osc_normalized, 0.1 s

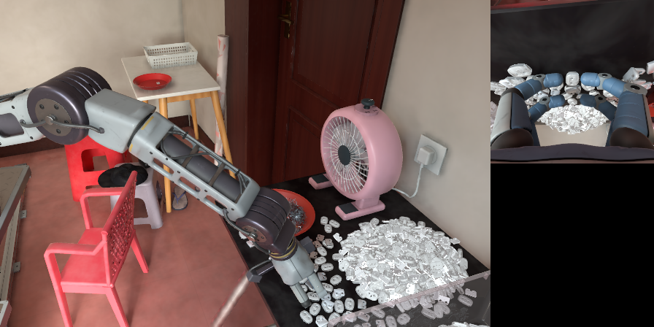R 1071 -331 87, 43 5 -90, -12 99 0, 23, tips 18 -20 130, 18 20 130, -18 19 131, -18 -19 131. Base. Camera 818 -847 760, 18 82 -54, 98 -21 1

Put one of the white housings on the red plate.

[0.001, 0.000, 0.007, 0.000, 0.000, 0.000, 0.76, 0.000, 0.000, 0.000, 0.000, 0.000, 0.000, 0.000, 0.000, 0.000, 0.000, 0.000, 0.000, 0.000, 0.000, 0.000]
